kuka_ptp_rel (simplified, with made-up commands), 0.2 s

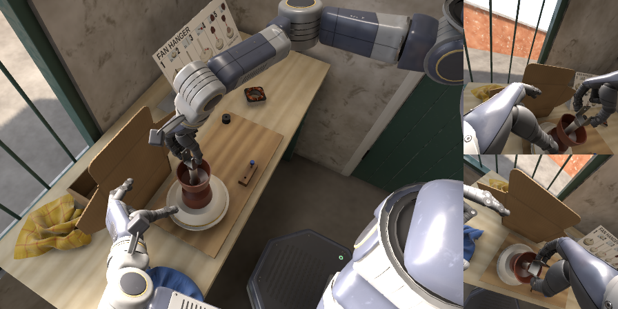R joints -4 80 -82 70 61 -92 80, 483 96 303, -33 4 -94, 93 -13 -34, 35, tips 15 21 124, 24 70 125, 6 71 125, -10 42 56, -22 41 51. L joints 74 31 -58 92 80 -72 9, 499 226 303, 1 -82 -57, -100 -1 0, 96, tips 15 12 123, 24 -105 124, 6 -106 126, -10 -40 66, -22 -39 60. Torso joints 704. Base. Camera 229 390 910, 24 -48 -84, -87 -48 3

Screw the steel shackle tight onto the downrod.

R: PTP_REL {A1 1.19, A2 0.32, A3 -0.68, A4 0.36, A5 1.81, A6 3.43, A7 -8.98}
R: GRIP(46.7)
R: SET_thumb({thumb_x -0.1, thumb_y -6.1, thumb_z 0.0})
R: SET_index({index_x -0.1, index_y 6.7, index_z 0.1})
R: SET_middle({middle_x -0.1, middle_y 6.9, middle_z 0.0})
R: SET_ring({ring_x 0.1, ring_y -0.6, ring_z 2.1})
R: SET_little({little_x -0.4, little_y 0.5, little_z 3.1})
L: PTP_REL {A1 0.02, A2 -0.05, A3 -0.02, A4 0.00, A5 -0.02, A6 0.01, A7 -0.04}
